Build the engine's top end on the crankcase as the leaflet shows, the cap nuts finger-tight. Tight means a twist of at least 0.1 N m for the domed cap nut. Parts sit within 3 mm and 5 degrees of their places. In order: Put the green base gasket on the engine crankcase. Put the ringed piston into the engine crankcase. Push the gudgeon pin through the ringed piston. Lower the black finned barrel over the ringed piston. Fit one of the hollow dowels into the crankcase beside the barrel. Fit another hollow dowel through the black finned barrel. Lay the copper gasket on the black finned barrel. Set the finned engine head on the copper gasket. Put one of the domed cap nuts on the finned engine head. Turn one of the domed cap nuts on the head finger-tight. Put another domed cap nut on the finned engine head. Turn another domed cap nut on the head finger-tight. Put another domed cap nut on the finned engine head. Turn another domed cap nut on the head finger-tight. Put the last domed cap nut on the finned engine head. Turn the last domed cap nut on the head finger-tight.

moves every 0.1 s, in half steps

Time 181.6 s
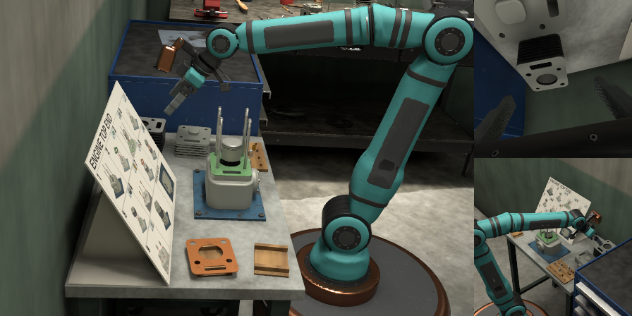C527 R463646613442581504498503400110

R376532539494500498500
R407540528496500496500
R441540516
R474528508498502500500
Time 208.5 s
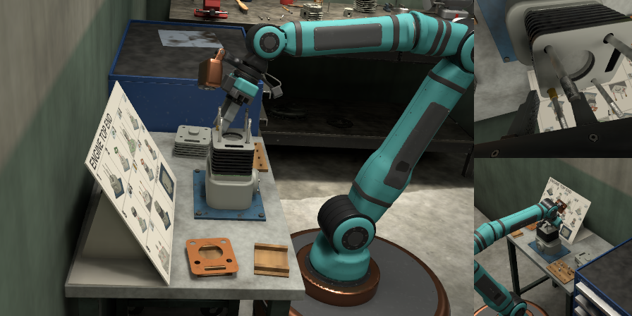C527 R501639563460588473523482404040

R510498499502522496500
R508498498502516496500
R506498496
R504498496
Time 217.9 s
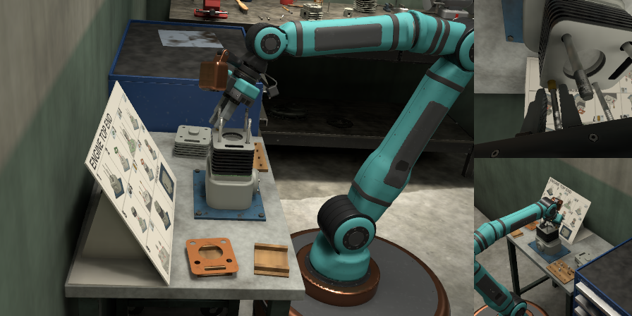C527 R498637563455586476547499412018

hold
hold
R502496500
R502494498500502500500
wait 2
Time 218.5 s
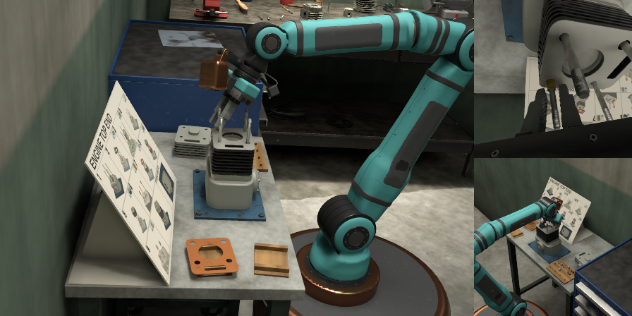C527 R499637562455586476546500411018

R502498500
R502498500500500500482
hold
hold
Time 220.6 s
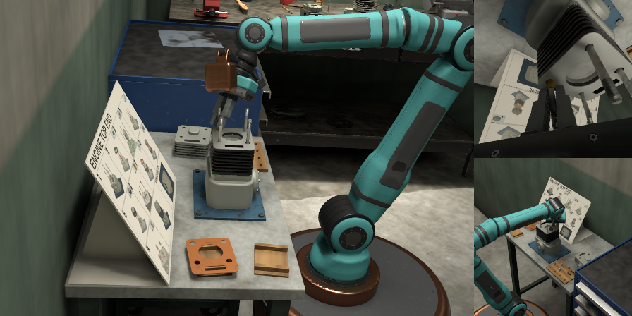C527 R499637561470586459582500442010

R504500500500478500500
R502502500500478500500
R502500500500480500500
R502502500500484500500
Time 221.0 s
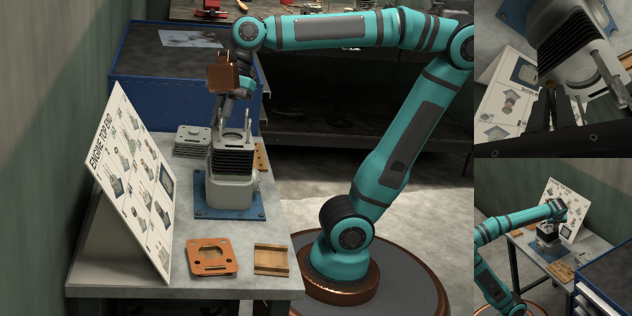C527 R500637561477586455589500454010

hold
hold
hold
R500500500500510500500
R498500502500520500500
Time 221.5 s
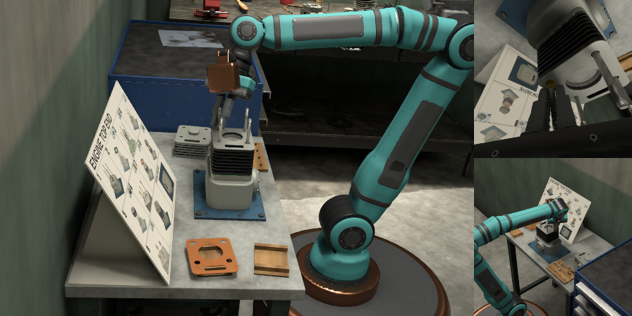C527 R500637561477586455589500455010

R498502502500528500500
R500502500500528500500
R500504500500528500500
R500504502500530500500
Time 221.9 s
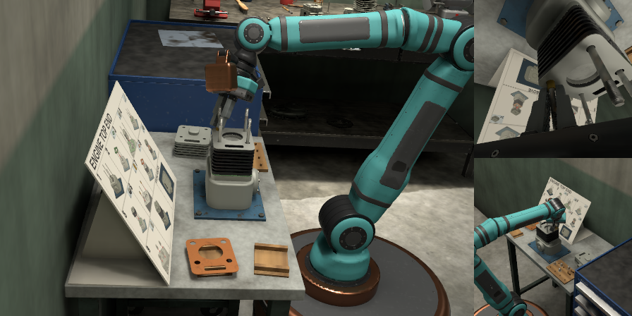C527 R499637562470586459580500440010

R500506502500530500500
R500506502500530498500
R500508502500528498500
R500508502500528498500
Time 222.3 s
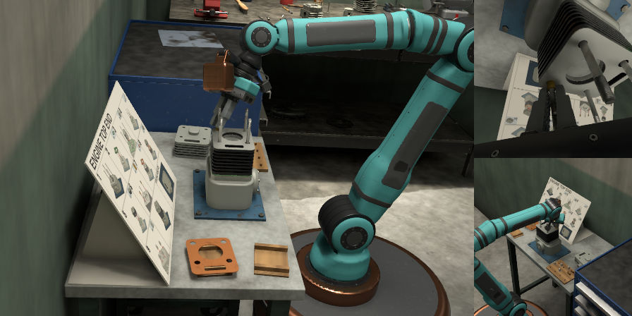C527 R499637562463586465568500427010

R500510502500528500500
R500510502502528500500
hold
R500508500500510498500
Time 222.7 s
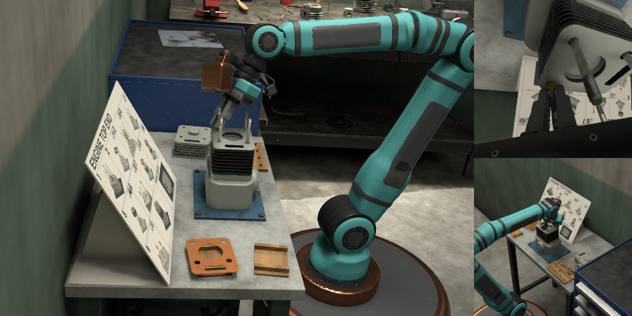C527 R499638562457586472556501417010

hold
R500508500500502498500
hold
R500508500502498498500
R502504500502490498500
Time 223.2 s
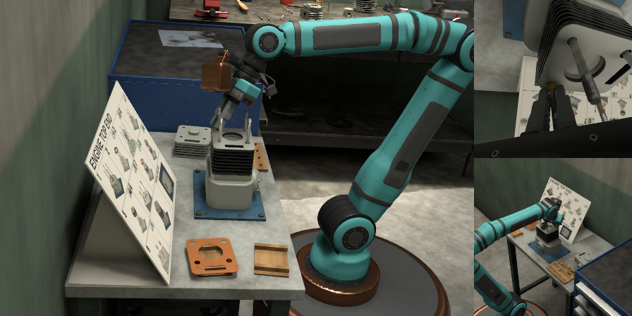C527 R499638562457586472555500417010

R502502498500480498500
R502500498500470500500
R502500498500464500500
R504500498502462500500
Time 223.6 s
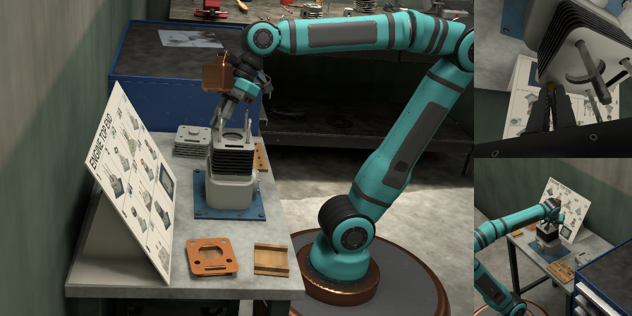C527 R499638562463586465568500427010

R504500498502462500500
R502502498500462500500
R502502500500464500500
R502502498500468500500
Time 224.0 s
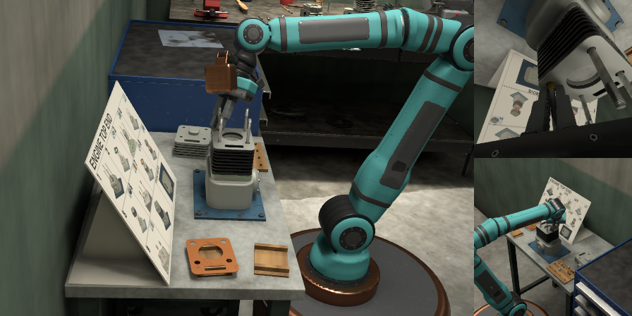C527 R499638561472586458583500445010

R502502498500472502500
R502502498500474502500
R502504500500476500500
R502504500500480500500
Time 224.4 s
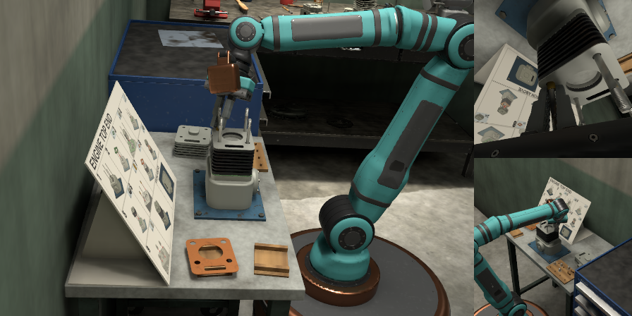C527 R500638561479586454591500459010

R502506500500486500500
R500506500502492500500
hold
hold
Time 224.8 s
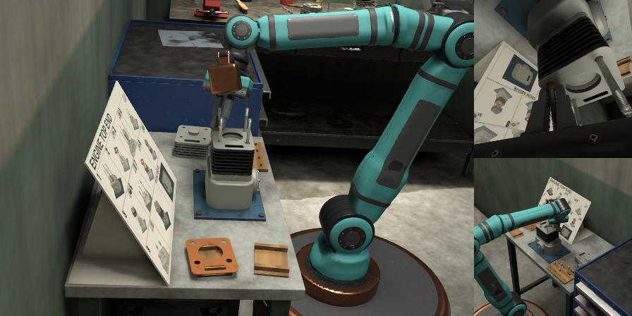C527 R500638561483586452594500465010

R500508500500512500500
R498510498500524500500
R498510500500534500500
R498510500502538500500
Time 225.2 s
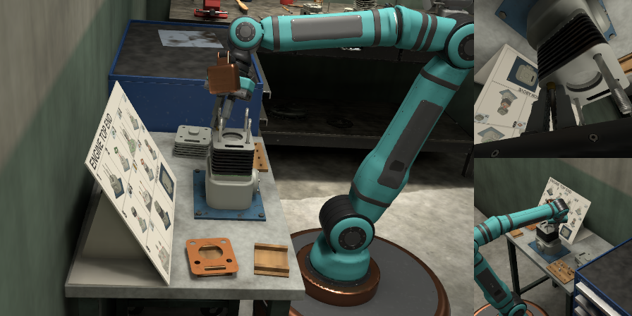C527 R500638561477586455589500455010

R498510500500540500500
R498510500500540500500
R498510500500540500500
R498510500500540498500
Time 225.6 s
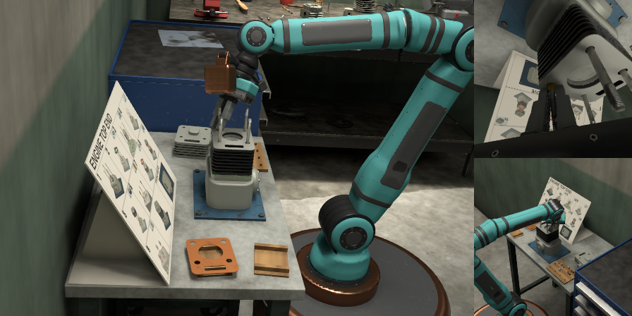C527 R499638562466586461576501435010

R498510502500540498500
R498508502500540498500
R498508502500540498500
R498508502500538500500
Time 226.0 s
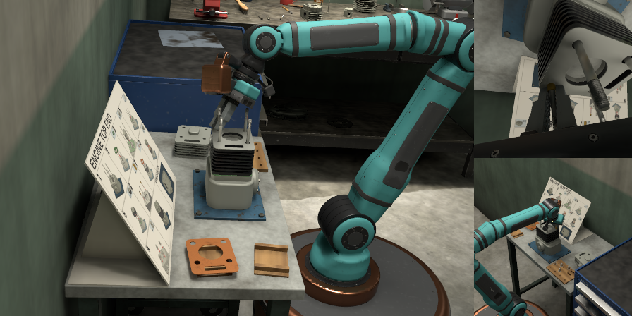C527 R499639562459586471558500419010

R498508500500526500500
hold
hold
hold
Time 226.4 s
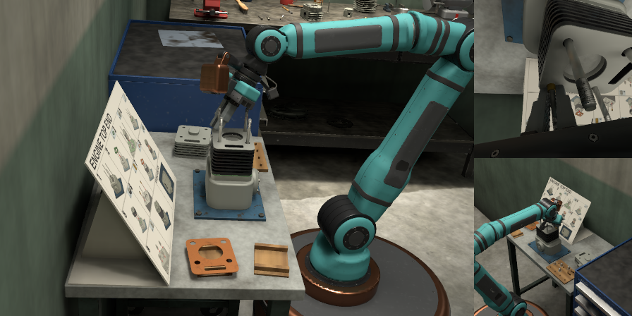C527 R499639562455586475549500413010

hold
hold
hold
hold
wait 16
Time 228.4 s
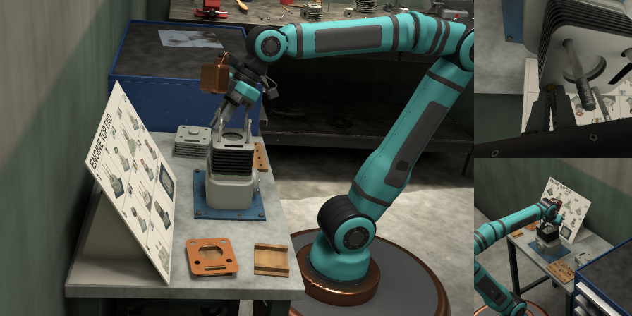C527 R499639562455586475549500413010

hold
hold
hold
hold
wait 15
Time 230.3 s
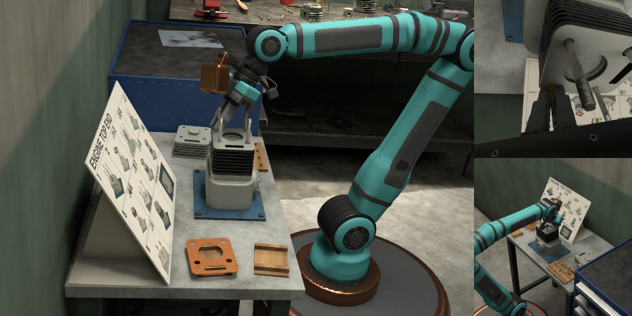C527 R499639562455586475549500413010

hold
hold
hold
hold
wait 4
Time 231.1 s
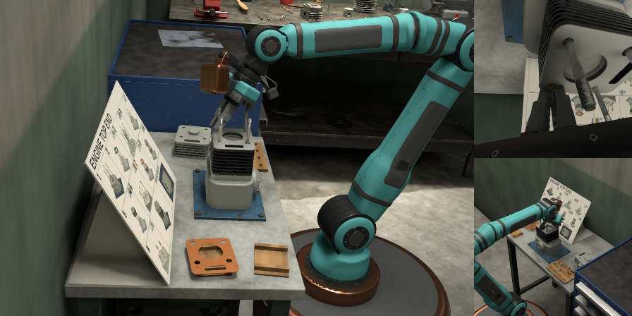C527 R499639562455586475549500413010

hold
hold
hold
hold
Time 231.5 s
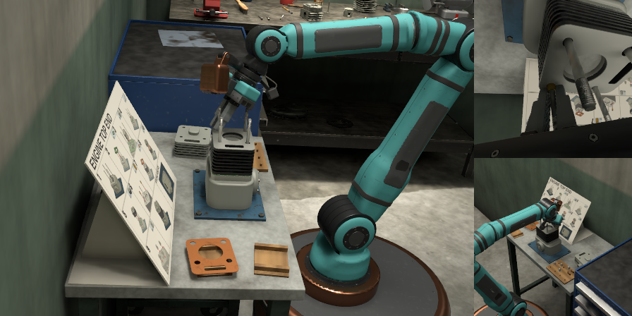C527 R499639562455586475549500413010

hold
hold
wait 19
R500504500
R502500500500500498510
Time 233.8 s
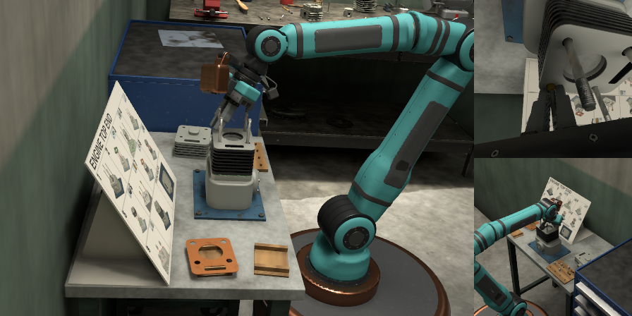C527 R499639562455586475549500413010

R502498500500500498508
hold
R502496500
R502494500
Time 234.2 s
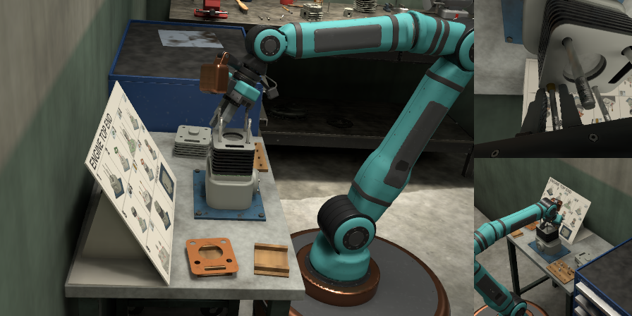C527 R499639562456586475549500413018

hold
hold
hold
R502476500
R502450500
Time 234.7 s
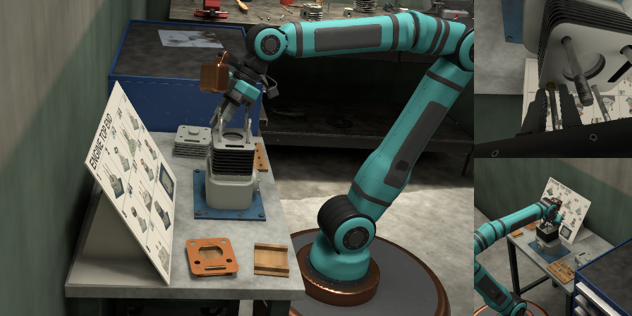C527 R499638562456587475549500413018

R502422500
R504412502500502500500
R524412505500508500500
R551422507500514500500
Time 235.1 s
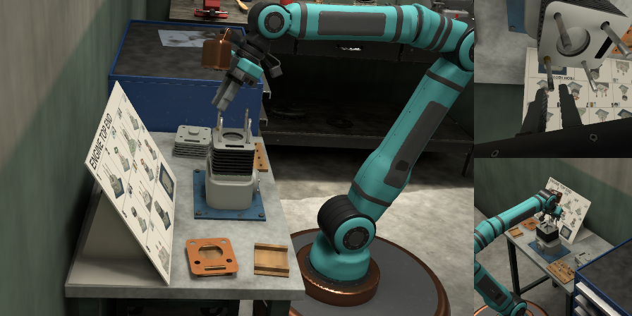C527 R500623562456587476547500412018

R587446507500524500500
R611474507500530498500
R616504503500532498500
R608524502502530500500
